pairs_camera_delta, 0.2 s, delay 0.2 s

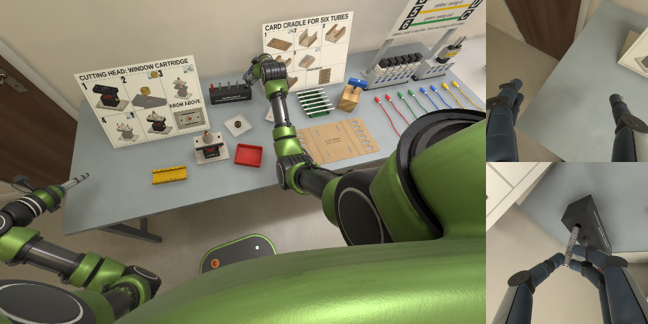R 23 -386 893, -47 -8 88, -33 94 -9, 7, tips 0 -12 144, 12 16 146, -12 8 144. L -594 91 662, -40 -10 91, 77 -57 28, 126, tips 0 75 145, 12 -74 147, -12 -74 147. Base. Camera 755, 0 -45 -89

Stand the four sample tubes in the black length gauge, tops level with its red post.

R: position x=-1 y=+4 z=+7 rotation rx=+0.0 ry=+0.0 rz=+0.1 grip=-7 thumb thumb_x=+0 thumb_y=+11 thumb_z=-5 index index_x=+0 index_y=+0 index_z=+0 middle middle_x=+0 middle_y=-14 middle_z=-7 | L: position x=+0 y=+0 z=+0 rotation rx=+0.0 ry=+0.1 rz=-0.1 | base forward=+0 left=+0 turn_left=+0.0
